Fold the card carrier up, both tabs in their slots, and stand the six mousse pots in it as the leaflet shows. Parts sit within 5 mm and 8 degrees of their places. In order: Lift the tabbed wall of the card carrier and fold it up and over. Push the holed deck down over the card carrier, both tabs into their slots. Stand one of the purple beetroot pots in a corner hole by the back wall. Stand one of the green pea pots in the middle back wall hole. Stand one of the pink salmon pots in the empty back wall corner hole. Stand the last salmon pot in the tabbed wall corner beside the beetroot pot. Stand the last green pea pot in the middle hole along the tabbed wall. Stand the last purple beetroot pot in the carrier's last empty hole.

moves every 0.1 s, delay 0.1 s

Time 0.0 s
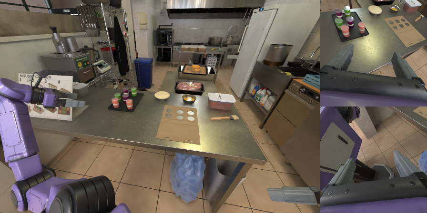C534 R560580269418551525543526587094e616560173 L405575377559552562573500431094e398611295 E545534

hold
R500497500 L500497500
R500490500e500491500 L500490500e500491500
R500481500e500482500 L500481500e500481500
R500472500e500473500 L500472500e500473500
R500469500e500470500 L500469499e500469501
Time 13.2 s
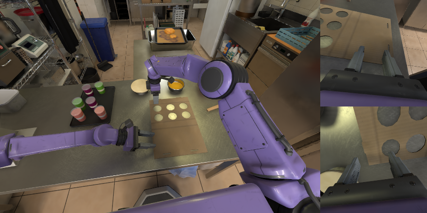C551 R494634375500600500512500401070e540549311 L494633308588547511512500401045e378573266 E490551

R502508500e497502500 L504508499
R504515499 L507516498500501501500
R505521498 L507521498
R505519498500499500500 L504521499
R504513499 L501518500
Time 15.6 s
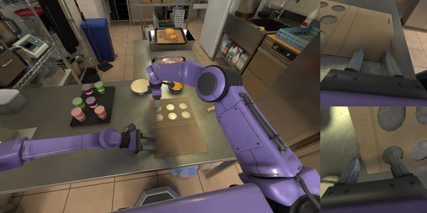C551 R496642375500600499513499401070e539553313 L496640308589545510511500401045e380580268 E490551

R501505493
R502504492
R501503494
R501500496
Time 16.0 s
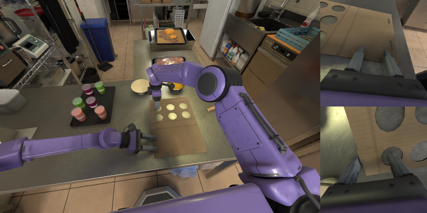C551 R496643374501600499512499401071e539553313 L496640308589545510511500401045e380580268 E490551

R500496498
R500490499
R500485499
R500488503
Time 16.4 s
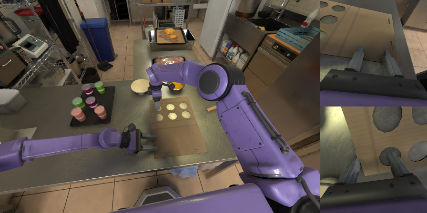C551 R496642373501600499512499401070e540551312 L496640308589545510511500401045e380580268 E490551

R499496506
R499506508
R499513507
R500516505
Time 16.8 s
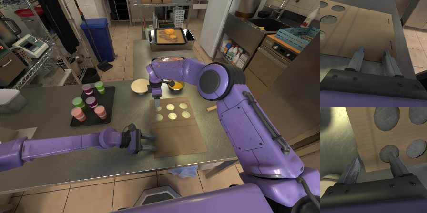C551 R496639374501600498512498401070e539551313 L496640308589545510511500401045e380580268 E490551

R500513503
R500508502
hold
hold
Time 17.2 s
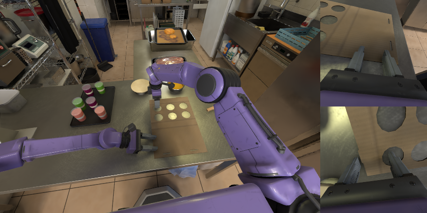C551 R496643375501600498512498401070e539555313 L496640308589545510511500401045e380580268 E490551

hold
R500502497
R501502493
R501502493
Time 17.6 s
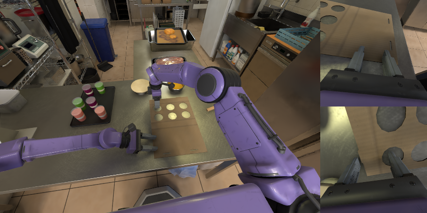C551 R496643375501600499512499401070e539554313 L496640308589545510511500401045e380580268 E490551

R501500495
R500494497
R500485498500500500500
R500474497
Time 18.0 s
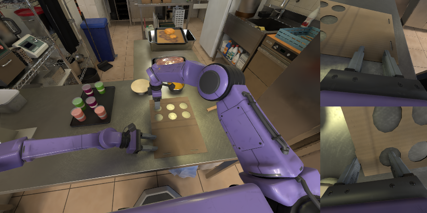C551 R496642373501600499512499401071e540552312 L496640308589545510511500401045e380580268 E490551

R500467495501500500500
R501462492e505470489
R501460490e506469487
R501459486e507467484
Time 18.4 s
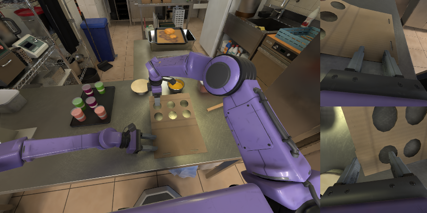C551 R496632371501600501512500401071e541545310 L496640308589545510511500401045e380580268 E490551

R502459483e508468484
R502459480e510468482
R503460477e511468480
R503461474e512468478
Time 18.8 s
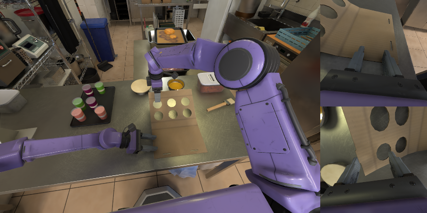C551 R497619366501600501512501401071e544535305 L496640308589545510511500401045e380580268 E490551

R504462470e513467476
R504464465e515467473
R505466460e516467470
R506470454e520468468
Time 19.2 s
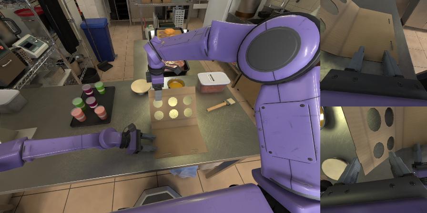C551 R498606357501600501512501401071e548524298 L496640308589545510511500401045e380580268 E490551

R506475448499500500485e527472470
R507481445502500501500e536476471
R507487444505500501484e540479470
R507492445511500501500e543482470
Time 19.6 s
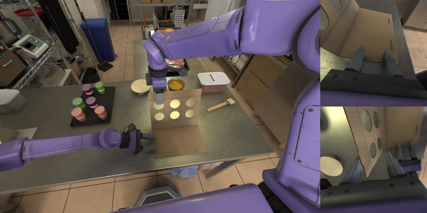C551 R500598341500600503512503401043e556514288 L496640308589545510511500401045e380580268 E490551

R507497447516500502487e543486471
R507502447519500502500e542491474
R506507447519499503500e537495477
R506511451517499502500e528498484
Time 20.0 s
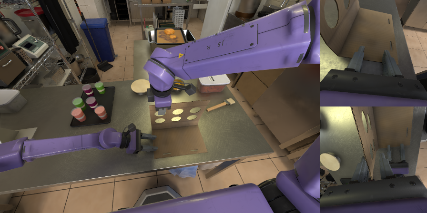C551 R502596323498598521511521403028e570509278 L496640308589545510511500401045e380580268 E490551

R505512459515500502500e519500490
R503510474510500501500e511501496
hold
hold
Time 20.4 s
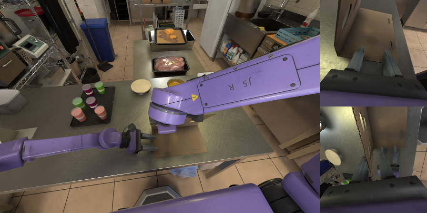C551 R504600310496593537511537408028e577508273 L496640308589545510511500401045e380580268 E490551

R500501501499500500471
hold
hold
hold
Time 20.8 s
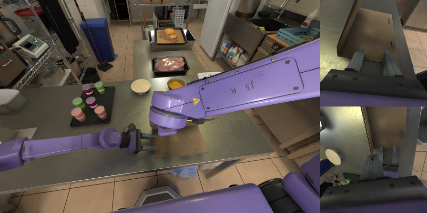C551 R504600309496593537511537408002e578508273 L496640308589545510511500401045e380580268 E490551

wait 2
R499503506500500500500
R499504510501500500500e499503509
R498506514e499505513
R498509517501500500500e499507516
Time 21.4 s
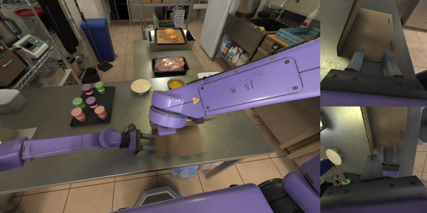C550 R503599310496592538511538408002e577508274 L496640308588545510511500401045e380580268 E490551

R498511519501500500500e498507516
R498512521502500500500e497508516 L499511503
R497509529506500501500e498507515
R496503537510500501500e498507515
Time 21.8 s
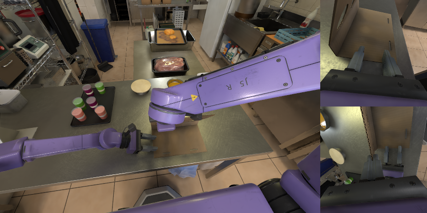C550 R503599315495591541511541409002e578510279 L496640308588546510511500401045e379580269 E490551

R495499542516499502500e502515525
R495498544521499502500e513536547
R495500544525500503500e518555563
R495504542529500504500e516570568
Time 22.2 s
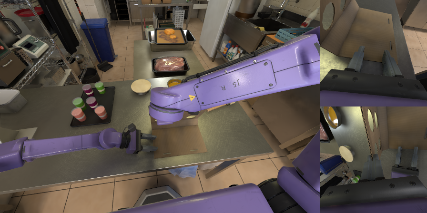C550 R502599324494585553511553416002e579515285 L496640308589545510511500401045e380580268 E490551

R496507537532500505500e507570559
R496512532535500505500e498566550
R497514528537499506500e489558539
R497517525537499506500e480549532
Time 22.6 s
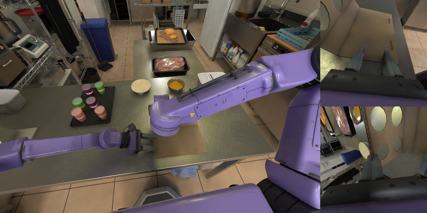C551 R501600336492562578508578439002e582535304 L496640308589545510511500401045e380580268 E490551

R497518523537499505500e471540526
R497519520537499505500e462531521
R497519518537499505500e451524516
R498517515533499504500e450519511
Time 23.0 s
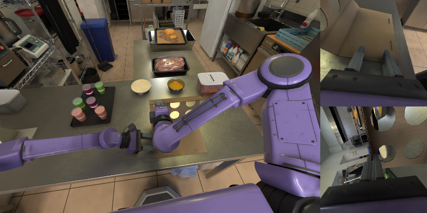C551 R500605343490523597503597477002e573549314 L496640308588546510511500401045e380580268 E490551

R498515512527499503500e455516507
R499510508513499501500e487518506
R499505505498499500500e521523505
R499501502482499498500e555531503
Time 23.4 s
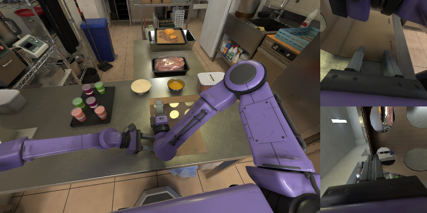C551 R499609347489490599499600510002e559554317 L496640308588546510511500401045e380580268 E490551

R500497502473500497500e569537499
R500496502467500496500e566541494
R500495503465500496500e550536491
R500494505465500496500
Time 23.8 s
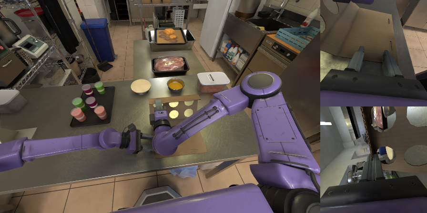C551 R499608347489515598502599485002e577565317 L496640308589545510511500401045e379580268 E490551

R500495505465500496500
R500495506465500496500
R500495506465500496500
R500496505469500496500
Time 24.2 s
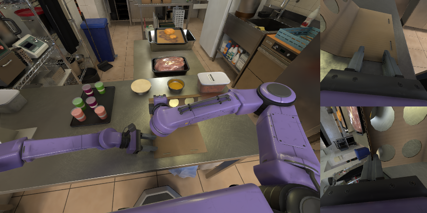C551 R499606348490553584507585448002e587571314 L496640308589545510511500401045e380580268 E490551

R500496505473500497500
R500498504482500498500
R500499503
hold
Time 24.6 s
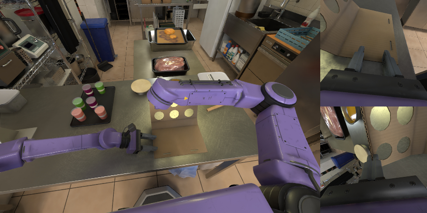C551 R499604349492577563509563423002e587570314 L496640308589545510511500401045e380580268 E490551

hold
hold
hold
hold
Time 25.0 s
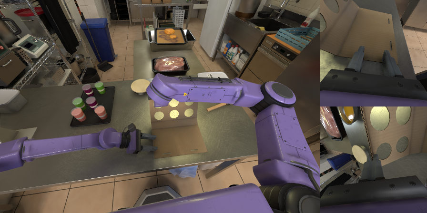C551 R499604349493579561509561422002e586570315 L496640308589545510511500401045e380580268 E490551

hold
R501502503
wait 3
R501502502500500500540
R501502502500500500540
R501503502500500500540
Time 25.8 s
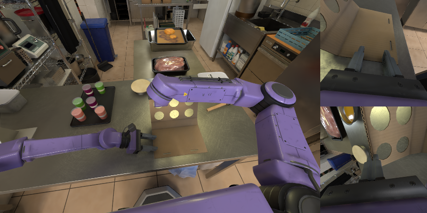C551 R499604349493579561509561422016e586570315 L496640308589545510511500401045e380580268 E490551

R500502502500500500540
hold
hold
R499501501499500500500
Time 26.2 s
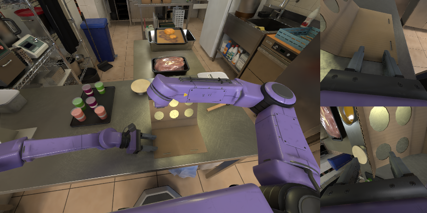C551 R499604349493579561509562422071e586571314 L496640308589545510511500401045e380580268 E490551

R500506501494500499500
R500512501486500498500
R500518501479500497500
R500521500474500497500
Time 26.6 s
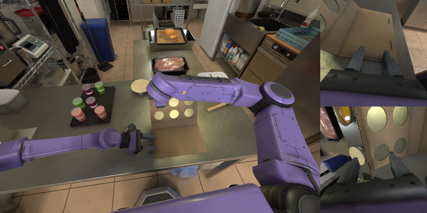C551 R499606349494583555510555417071e586571315 L496640308589545510511500401045e380580268 E490551

R500521498472500497500
R501520494471500497500
R502512486473500497500
R503502477475500497497
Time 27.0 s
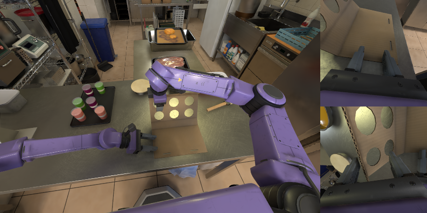C551 R499613348497596527511527404071e582573316 L496640308589545510511500401045e380580268 E490551

R504492466479500497500
R505486456483500498497
R506485449486500498500
R507488446488500499500
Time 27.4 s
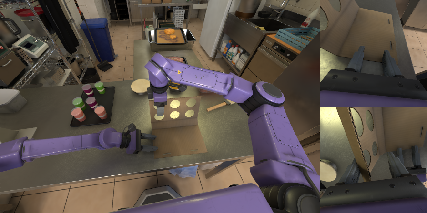C551 R500610336500600505512505401066e581572316 L496640308589545510511500401045e380580268 E490551

R507494445488500498500
R507500445488500498496
R507507446488500498500
R507513446488500498500
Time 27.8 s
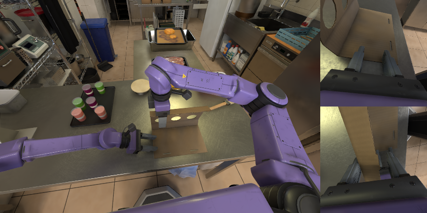C551 R502608318501600492512492401062e583572316 L496640308589545510511500401045e380580268 E490551

R507520448488500499500
R507525451489500499496
R506529458490500499500
R505528466492500499500
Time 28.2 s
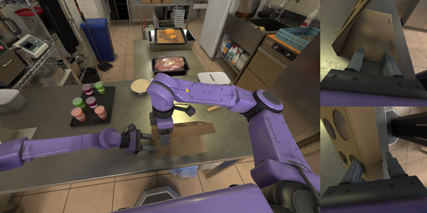C551 R505614301502598480511480403058e585579315 L496640308589545510511500401045e380580268 E490551

R503522478494500499500
hold
hold
R500502500
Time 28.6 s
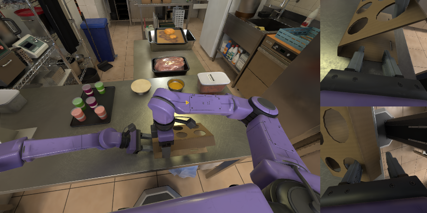C551 R506620294503597474511474404058e585586314 L496640308589545510511500401045e380580268 E490551

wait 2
R500501504
R499501507500500500489
R499501509
R499502510500500500479
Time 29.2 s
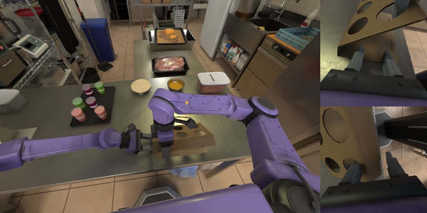C551 R506620294503597474511474404058e585586314 L496640308589545510511500401045e380580268 E490551

R499501510
R499501509499500500490
R499501510500500500490
R499501509
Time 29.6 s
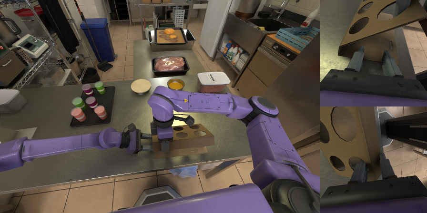C551 R505621297503596474511474404031e585586314 L496640308589545510511500401045e380580268 E490551

R499502508500500500497
hold
R500502504
R500501503500500500490
